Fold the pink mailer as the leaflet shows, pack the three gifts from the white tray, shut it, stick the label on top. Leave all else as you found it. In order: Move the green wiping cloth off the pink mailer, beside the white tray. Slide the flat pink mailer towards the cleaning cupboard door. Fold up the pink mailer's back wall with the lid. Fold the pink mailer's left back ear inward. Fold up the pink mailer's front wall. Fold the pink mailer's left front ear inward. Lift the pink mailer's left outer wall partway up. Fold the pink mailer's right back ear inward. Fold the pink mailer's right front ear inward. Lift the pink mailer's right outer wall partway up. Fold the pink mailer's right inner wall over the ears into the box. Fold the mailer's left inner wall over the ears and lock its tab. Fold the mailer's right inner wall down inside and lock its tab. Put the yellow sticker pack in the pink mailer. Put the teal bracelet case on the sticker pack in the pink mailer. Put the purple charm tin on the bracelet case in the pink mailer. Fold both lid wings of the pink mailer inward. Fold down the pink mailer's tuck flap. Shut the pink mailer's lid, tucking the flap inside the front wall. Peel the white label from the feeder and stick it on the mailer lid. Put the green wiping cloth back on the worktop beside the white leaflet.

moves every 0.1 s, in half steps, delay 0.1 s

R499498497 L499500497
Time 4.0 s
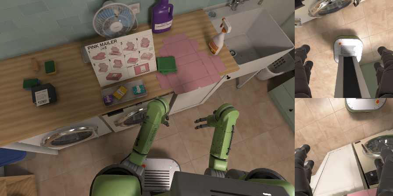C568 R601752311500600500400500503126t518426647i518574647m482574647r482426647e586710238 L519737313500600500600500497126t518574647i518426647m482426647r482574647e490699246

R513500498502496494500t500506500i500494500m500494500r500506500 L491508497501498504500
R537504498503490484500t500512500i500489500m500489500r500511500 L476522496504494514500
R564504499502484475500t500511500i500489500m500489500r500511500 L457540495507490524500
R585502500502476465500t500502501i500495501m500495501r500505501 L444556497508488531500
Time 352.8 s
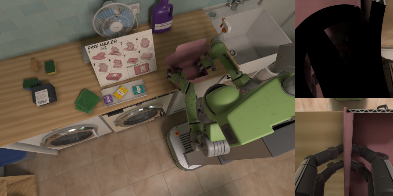C568 R610768419498600507406500466002t518495643i518514644m482513643r482495643e659722357 L556765410480559578403500475036t518526645i518474645m482477644r482524645e581736286

L506500500500504500500t500499500i500504500m500503500r500495499
Lt500492498i500511498m500509498r500488497
L503500499500502500500t500492499m500509498r500487497
Lt500493499i500509498r500487497
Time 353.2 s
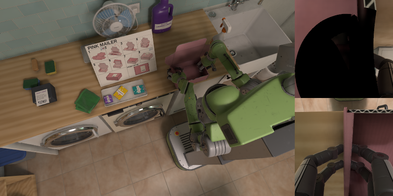C568 R610768419498600507406500466002t518495643i518514644m482513643r482494643e659722357 L557765411483559579402500478030t518524645i518477645m482480644r482525645e582736286

Rt499520487i501470483m501468480r501532478 L503500499t500496500i500503500m500502500r500491498
L504500499t500499500i500499501m500497501r500495499
Lt500501500i500496501m500494502r500497500
Lt500501500i500496501m500494502r500498500
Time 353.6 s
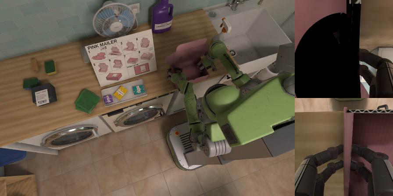C568 R611768419498600507406500466003t518495643i518514644m482513643r482494643e659722357 L556765411483559579402500479023t518521645i518482645m482485643r482522645e582736286

Lt500501501i500496501m500495502r500499500
Lt500501501m500496501
Li500498501m500497501r500499500
Lt500501500m500497501
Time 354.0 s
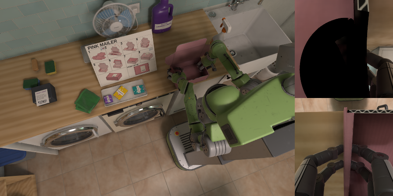C568 R611768419498600507406500466003t518495643i518514644m482513643r482494643e659722357 L557765411483558579402500479031t518523646i518477646m482479646r482525646e582736286

L501502498r500499500
L501506498i500499500
L500512500502500501500
L500514500
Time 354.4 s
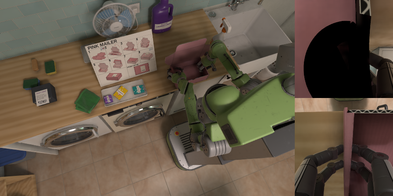C568 R610768419498600507406500466003t518495643i518514644m482513643r482494643e659722357 L557766410483559579402500479033t518524646i518475646m482477646r482526646e582736285

L501516498502500501500m500499500
L501520498504500501500
L501522498506500502500
L501526498
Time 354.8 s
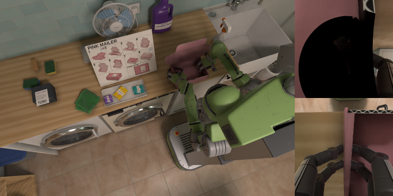C568 R611768419498600507406500466003t518495643i518514644m482513643r482494643e659722357 L557766411483558580402500479034t518525646i518475646m482476647r482526647e582736285

L499528497508500501500
hold
hold
hold
